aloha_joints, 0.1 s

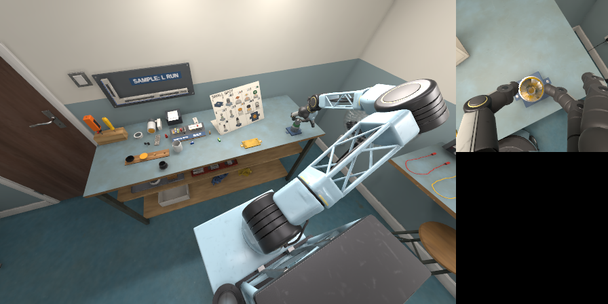R joints 88 57 48 90 -55 27 109, 573 -689 118, 41 -24 -88, -60 -80 -7, 46, tips 0 -37 175, 30 103 173, 0 33 178, -30 106 171. Torso joints 564. Base. Camera 8 170 858, 55 -27 -79, -43 -90 0
[1.531, 0.999, 0.833, 1.574, -0.964, 0.474, 1.903, 0.30, 0.000, -0.037, 0.175, 0.030, 0.103, 0.173, 0.000, 0.033, 0.178, -0.030, 0.106, 0.171, 0.564, 0.000, 0.000, 0.000]

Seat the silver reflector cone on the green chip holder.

[1.532, 0.997, 0.835, 1.573, -0.962, 0.477, 1.901, 0.20, 0.000, -0.030, 0.174, 0.030, 0.099, 0.175, 0.000, 0.023, 0.175, -0.030, 0.102, 0.173, 0.564, 0.000, 0.000, 0.000]
